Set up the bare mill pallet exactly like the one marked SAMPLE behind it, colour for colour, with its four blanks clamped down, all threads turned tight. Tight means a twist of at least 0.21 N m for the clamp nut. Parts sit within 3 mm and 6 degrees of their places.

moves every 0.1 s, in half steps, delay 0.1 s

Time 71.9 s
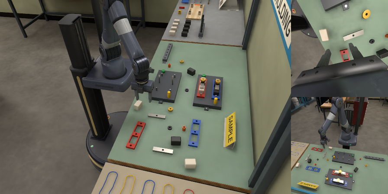C543 R486719475500600500595500468062e457597523

R466528404498502502500
R466532406
R468538411
R469544419
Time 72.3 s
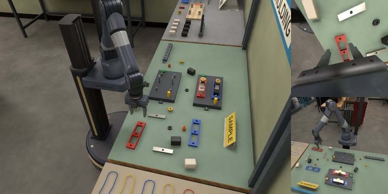C543 R479725454500600500594500466062e457604507

R479544441
R487538465
R495526484
hold
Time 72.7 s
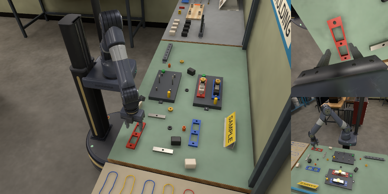C543 R474734440500600500594500466062e457613495

hold
R500500502500502500500
R500500502
hold
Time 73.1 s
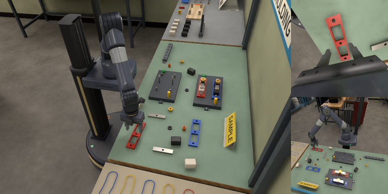C543 R474735440500600500594500466062e457614494

hold
hold
R500498504
hold
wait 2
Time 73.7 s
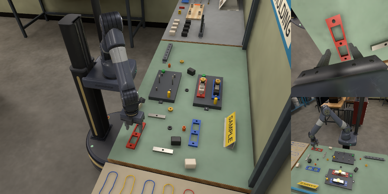C543 R474735440500600500594500465062e457613494

R506520502
R512538505500498500500
R510536504
R504524502
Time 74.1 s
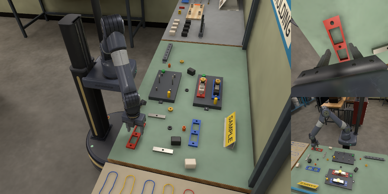C543 R476741440500600500594500466062e459616492

R500518500
R500518500
R500514502
R500508502
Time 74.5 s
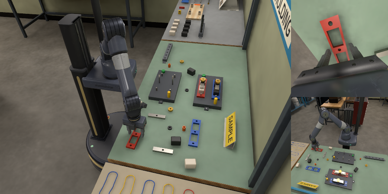C543 R476745440500600500594500466062e460619490

hold
hold
R500498500500500500474
hold
hold
